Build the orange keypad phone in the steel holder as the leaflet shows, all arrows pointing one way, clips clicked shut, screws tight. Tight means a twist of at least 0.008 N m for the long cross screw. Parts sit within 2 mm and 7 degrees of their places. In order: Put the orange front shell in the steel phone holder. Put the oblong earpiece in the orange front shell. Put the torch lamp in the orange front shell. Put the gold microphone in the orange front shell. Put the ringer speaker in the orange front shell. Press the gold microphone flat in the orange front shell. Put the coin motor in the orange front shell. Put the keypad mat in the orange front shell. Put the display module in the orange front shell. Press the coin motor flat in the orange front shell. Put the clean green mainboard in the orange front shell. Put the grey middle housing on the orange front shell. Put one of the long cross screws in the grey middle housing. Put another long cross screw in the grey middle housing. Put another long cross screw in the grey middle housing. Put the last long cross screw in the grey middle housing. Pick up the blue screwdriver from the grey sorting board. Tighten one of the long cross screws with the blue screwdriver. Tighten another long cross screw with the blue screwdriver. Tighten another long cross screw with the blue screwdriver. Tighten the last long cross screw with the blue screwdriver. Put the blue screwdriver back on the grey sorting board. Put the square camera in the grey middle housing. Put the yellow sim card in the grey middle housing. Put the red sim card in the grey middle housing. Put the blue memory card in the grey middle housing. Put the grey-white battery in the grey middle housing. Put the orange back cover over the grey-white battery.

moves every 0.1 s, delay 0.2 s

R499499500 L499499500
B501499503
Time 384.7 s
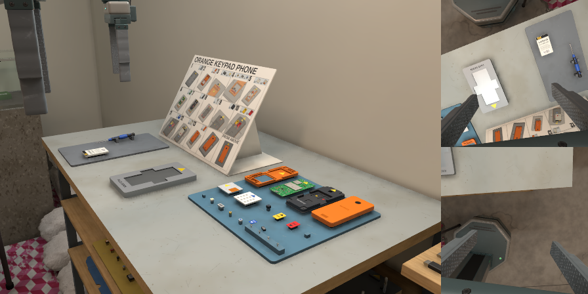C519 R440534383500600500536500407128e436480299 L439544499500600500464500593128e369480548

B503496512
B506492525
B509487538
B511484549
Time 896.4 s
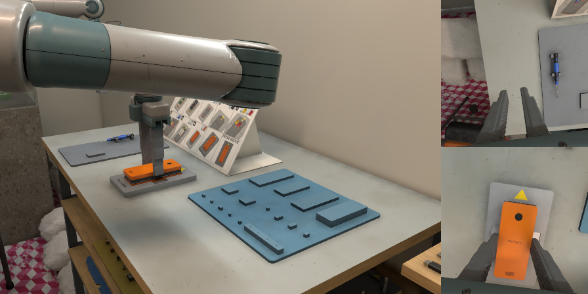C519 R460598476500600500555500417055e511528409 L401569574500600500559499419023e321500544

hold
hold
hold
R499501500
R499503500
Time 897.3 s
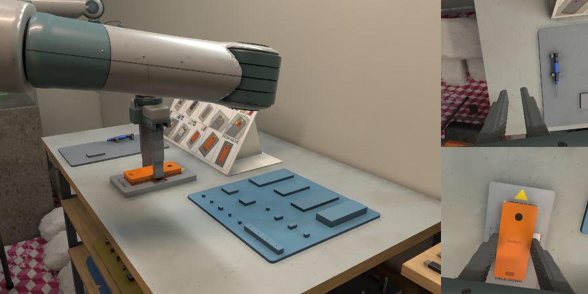C519 R460599476500600500555500417055e511528409 L401569574501600500559499419023e321500544

R499511499
R499512499
R499512499500500500500
hold
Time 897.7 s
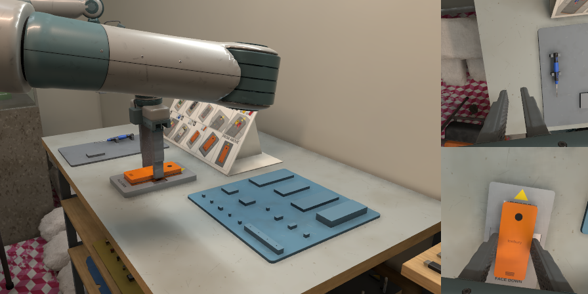C519 R460599476500600500555500417055e511529409 L401569574501600500559499419023e321500544

R499509499
R499507499
R499505499
R499503499
hold
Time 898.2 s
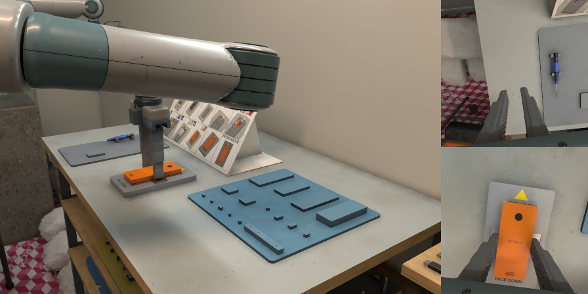C519 R460599476500600500555500417055e511529409 L401569574501600500559499419023e321500544

hold
R499499499
hold
hold
hold
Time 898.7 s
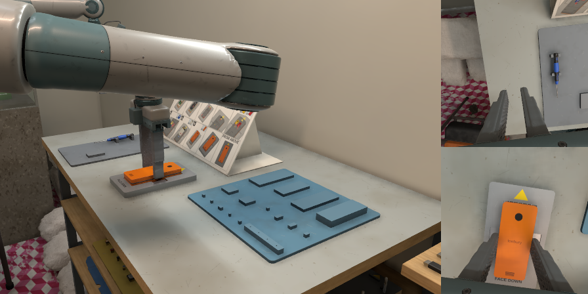C519 R460599476500600500555500417055e511529409 L401569574500600500559499419023e321500544

R499499500500500500510
R499499500500500500509
hold
R499496499
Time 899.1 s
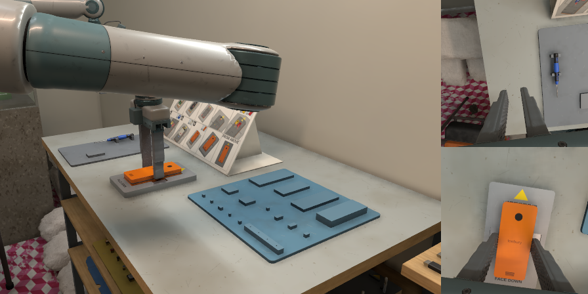C519 R460599476500600500555500417065e511529409 L401569574500600500559499419023e321500544

R499491499
R502486501
R506484503
R506487504
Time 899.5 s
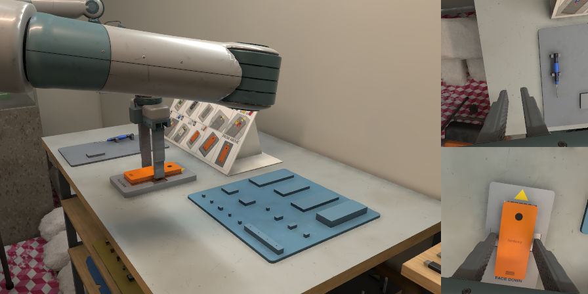C519 R460598476500600500555500417064e511528409 L401569574500600500559499419023e321500544

hold
hold
hold
R499488499
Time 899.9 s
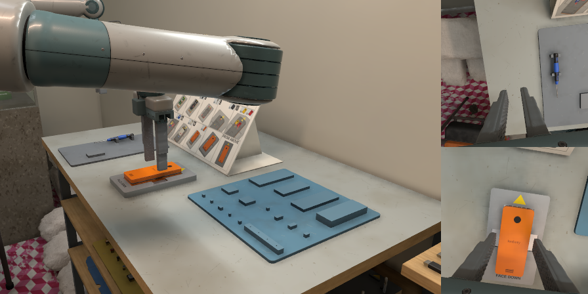C519 R462594477500600500555500417064e512526409 L401569574500600500559499419023e321500544

R499476499
R499462499
R499453499500500500504
R499444499
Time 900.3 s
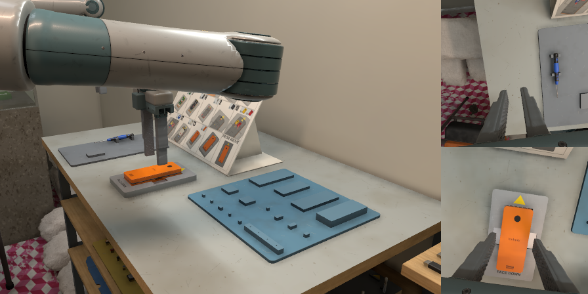C519 R462589477500600500555500417064e512524409 L401569574500600500559499419023e321500544

R500439498500500500504
R503437493e501466499 Le505502500
R508440485499500500503
R517451472
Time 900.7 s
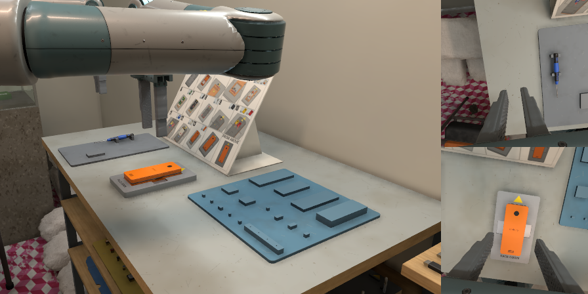C519 R462567477500600501555501417072e512513409 L401569574500600500559499419023e321500544

R524464460499500500503
R531480451
R533491448
R531501451
